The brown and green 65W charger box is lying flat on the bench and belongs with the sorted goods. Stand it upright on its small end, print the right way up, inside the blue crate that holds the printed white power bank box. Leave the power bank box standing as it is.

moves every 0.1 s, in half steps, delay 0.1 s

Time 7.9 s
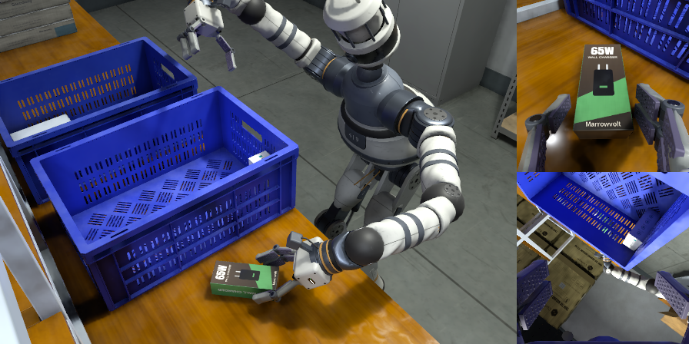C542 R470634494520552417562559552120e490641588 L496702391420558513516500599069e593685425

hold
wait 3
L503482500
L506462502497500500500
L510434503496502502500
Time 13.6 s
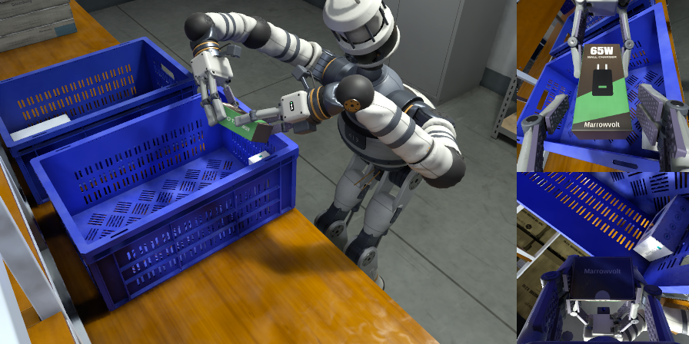C542 R478650461528554420558557559057e493647560 L494646449419549532557556559084e590664431

R462496534502494517500 L571454473
R469500524503492525500 L569458475
R476506512503488532500 L561464476
R482508504502488537500 L548472479
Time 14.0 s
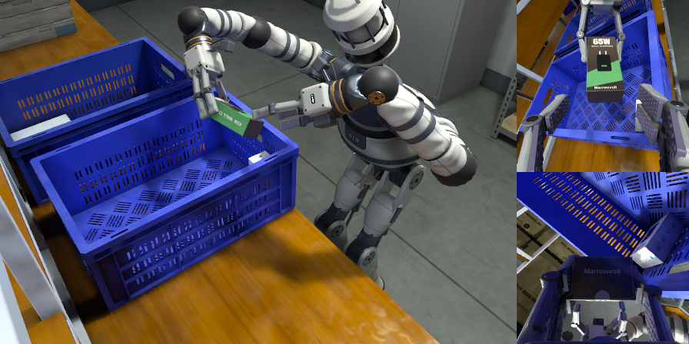C542 R472649466526557422550561561057e493647560 L504639446419548532557557559084e596662430

R488510499503488540500 L530482487
R492512497504488541500
R489514494504488541500
R488516493504486538500
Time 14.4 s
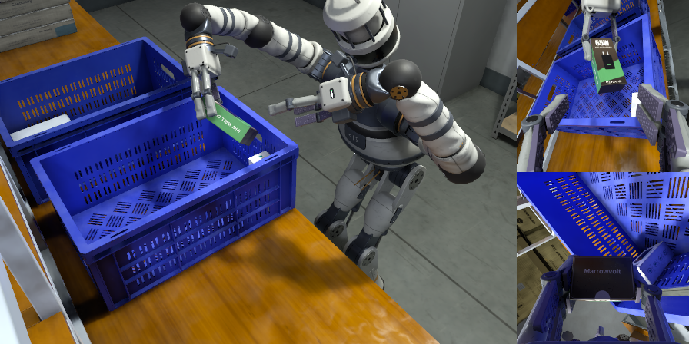C542 R470651466516564425528570566057e495645558 L511635443419549532557557559084e599660430

R484516495504486538500
R481518496505488539500
R477520497505488539500 L502500501
R474522498505488539500e494500505
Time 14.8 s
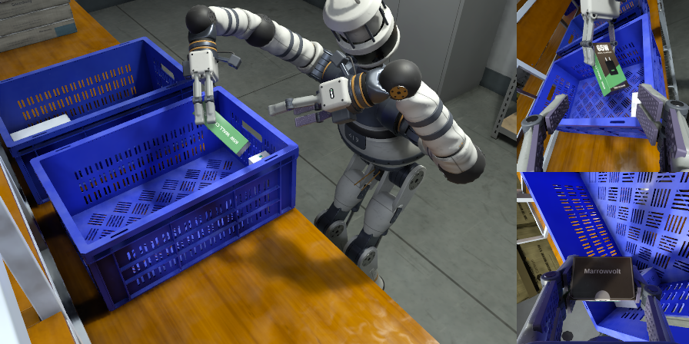C542 R467655465505569428503572569057e496644558 L511635443419549532557556559084e599660430

R468522499508486539500e494506501
R464522498508488539500e497506500
R464522498508488539500
R466522499511488538500
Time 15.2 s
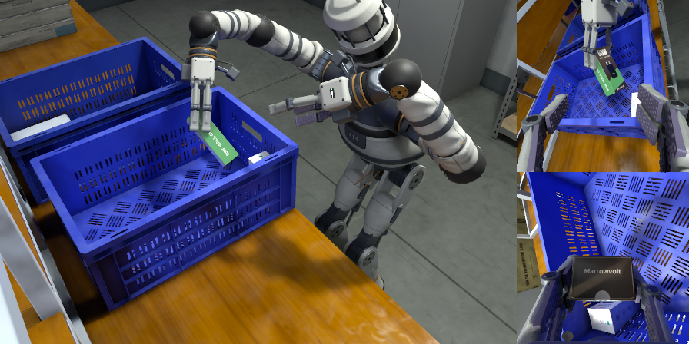C542 R461659464493572431479566572057e496645558 L511635443419549532557557559084e600660430

R470512500514486538500
R476510499516486535500
R478508499518486536500 L500500500
R480504500519486534500
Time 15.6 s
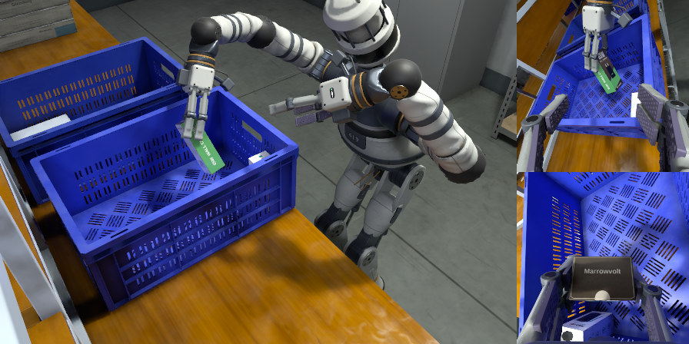C542 R455663464481575436458552574057e497645556 L511635443419549532557557559084e599660430

R483500500519486534500
R486500499520486533500
R485504496521486531500
R482512494523488533500
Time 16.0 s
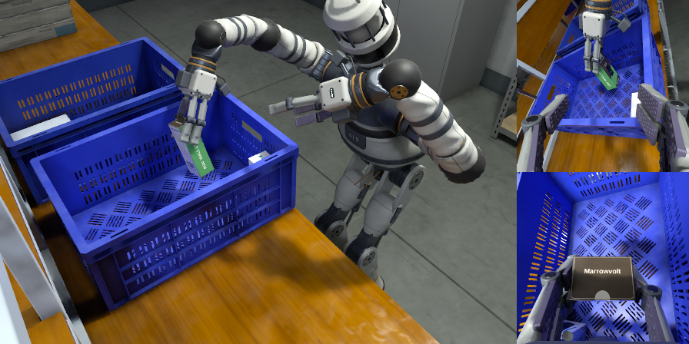C542 R452663464469576443441531574057e500645551 L511635443419549532557556559084e599660430

R477534487521488531500
R472552481518488529500
R470566477514490521500
R473564477510494513500
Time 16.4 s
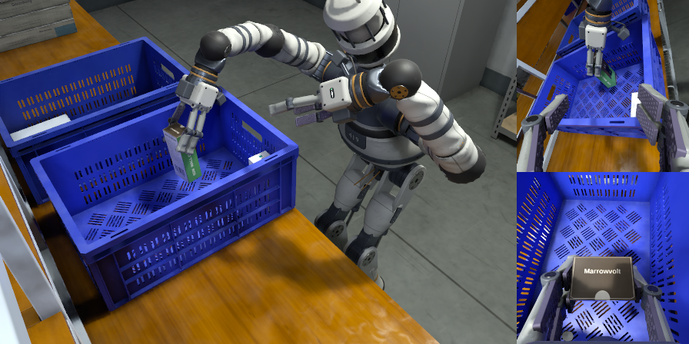C542 R448669462458576451431507572057e502648546 L511635443419549532557556559084e599660430

R480556480
R486542485
R492528494
R497518498
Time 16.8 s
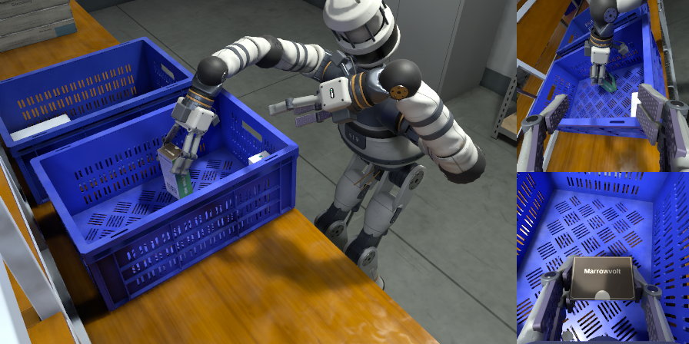C542 R443680458455576454428500570057e501653542 L511635443419549532557556559084e599660430

hold
hold
hold
R500504500500500500527
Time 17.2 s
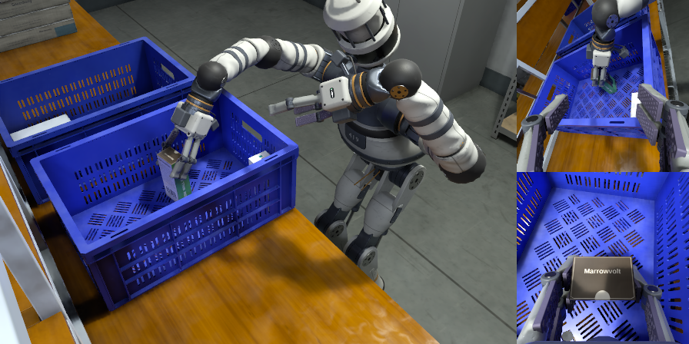C542 R443682458455576453429500570057e500654543 L511635443419549532557556559084e599660430

hold
hold
hold
hold
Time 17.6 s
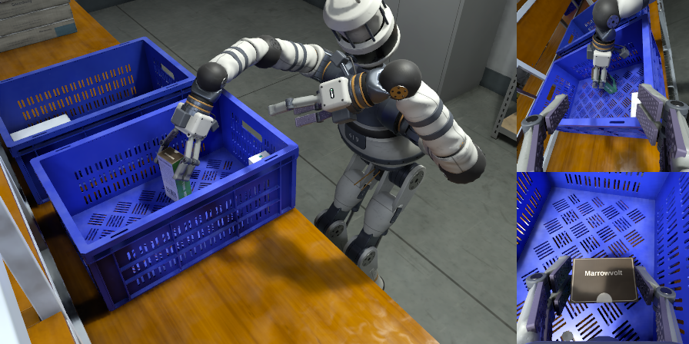C542 R443683458455576453429500570084e500653543 L511635443419549532557556559084e599660430

hold
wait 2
R508482506
R516464515
R523440525499500502500e501462531
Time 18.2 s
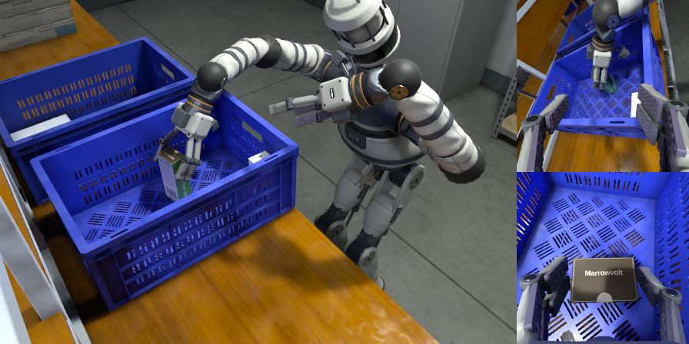C542 R443682458455576453429500570084e500653543 L511635443419549532557556559084e599660430

R527428528
R527412531498500503500
R528404529498500503500
R525404527496500505500
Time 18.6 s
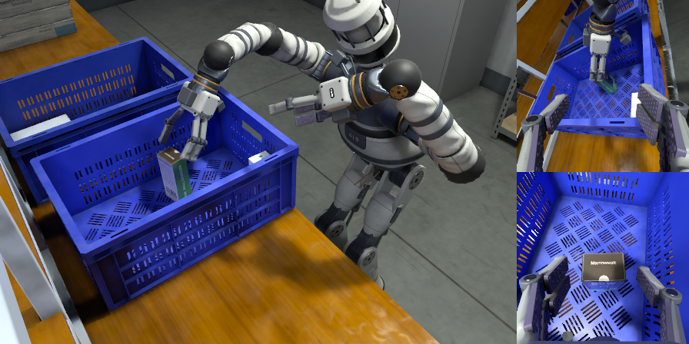C542 R449667463453574452428500570084e503643550 L511635443419549532557556559084e599660430

R519412522496500505500
R514428515496500505500
R508444509
R505466504497500500500
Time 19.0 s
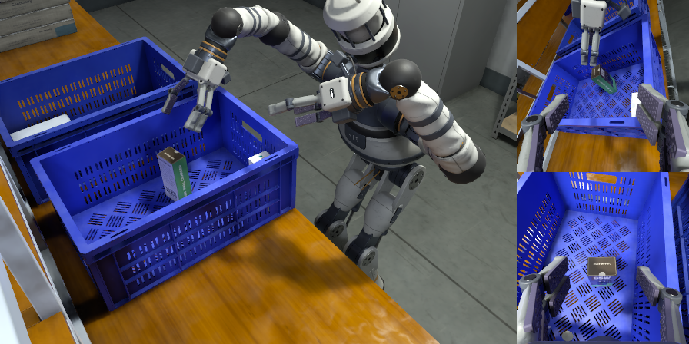C542 R452652467451572451428499570084e506640550 L511635443419549532557556559084e599660430

R502486501
hold
hold
hold
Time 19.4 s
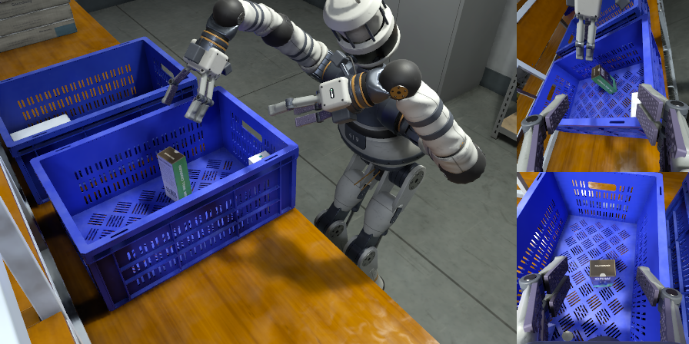C542 R452648468451571450428500570084e508640548 L511635443419549532557556559084e599660430

hold
hold
hold
hold
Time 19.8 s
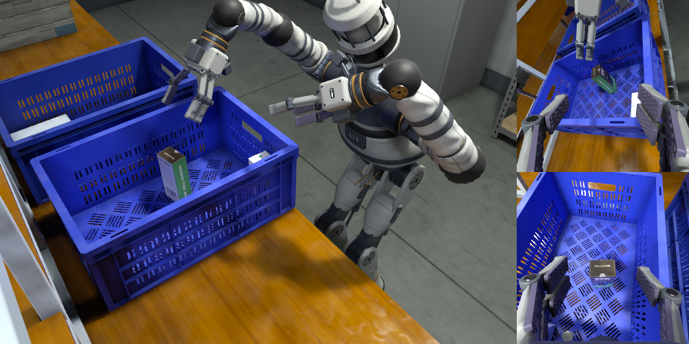C542 R452648468451571450428500570084e508640548 L511635443419549532557556559084e599660430

hold
hold
hold
hold
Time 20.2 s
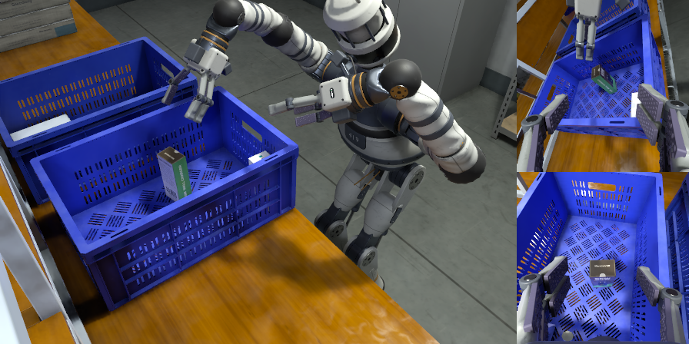C542 R452648468451571450428500570084e508640548 L511635443419549532557556559084e599660430

done
